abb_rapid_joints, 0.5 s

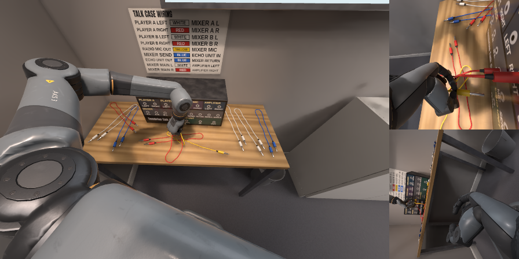R joints -53 24 -27 73 -26 67 126, 81 -142 731, 21 96 19, 87 -10 -48, 12, tips 18 26 108, 26 66 109, 6 44 75, -13 40 67. L joints 72 73 -91 100 -95 75 9, 497 253 891, 44 -19 -88, 69 -55 47, 0, tips 16 -35 107, 24 -51 109, 6 -44 68, -13 -41 60. Torso joints 691. Base. Head 21 52. Camera 120 27 1439, 57 22 -79, 36 -93 0
T_ROB_R: MoveAbsJ [-52.5,24.1,-26.8,72.9,-26.2,67.5,126.0], vmax, fine, tool0;
T_ROB_R: g_MoveTo 12.5;
T_ROB_R: Set_thumb [17.6,26.2,107.6];
T_ROB_R: Set_index [25.7,66.4,108.7];
T_ROB_R: Set_middle [5.6,43.9,74.5];
T_ROB_R: Set_ring [-13.1,40.0,66.7];
T_ROB_L: MoveAbsJ [72.2,72.6,-90.5,100.3,-95.2,74.7,9.3], vmax, fine, tool0;
T_ROB_L: g_MoveTo 0.0;
T_ROB_L: Set_thumb [15.9,-35.2,107.4];
T_ROB_L: Set_index [24.2,-50.7,108.8];
T_ROB_L: Set_middle [5.6,-43.8,67.6];
T_ROB_L: Set_ring [-13.3,-41.1,60.1];
Set_torso [691.5];
Set_base [0.0,0.0,0.0];
Set_head [21.1,52.1];

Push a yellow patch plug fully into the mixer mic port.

T_ROB_R: g_MoveTo 12.9;
T_ROB_R: Set_thumb [17.4,25.9,108.0];
T_ROB_R: Set_index [25.1,66.8,109.2];
T_ROB_R: Set_middle [5.6,44.0,74.6];
T_ROB_R: Set_ring [-13.2,39.9,66.7];
T_ROB_L: MoveAbsJ [72.6,70.8,-89.5,94.1,-92.3,76.4,5.0], vmax, fine, tool0;
T_ROB_L: g_MoveTo 0.2;
T_ROB_L: Set_thumb [17.6,-39.1,105.8];
T_ROB_L: Set_index [24.2,-46.4,106.2];
T_ROB_L: Set_middle [5.6,-43.8,67.5];
T_ROB_L: Set_ring [-13.3,-41.1,60.0];
Set_base [0.1,0.0,0.0];
Set_head [20.9,52.1];
